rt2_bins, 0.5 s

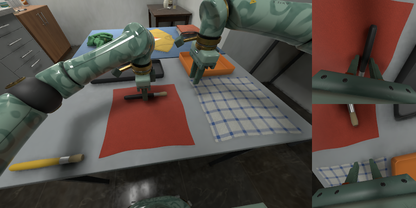R 577 -204 85, -1 0 -100, 100 1 -1, 32. L 568 2 22, 0 0 -100, 100 1 0, 30. Base. Camera 249 -9 348, 62 -7 -78, -11 -99 0

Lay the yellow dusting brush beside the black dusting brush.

0 128 128 128 128 128 128 182 99 169 174 128 137 128 176 128 128 128
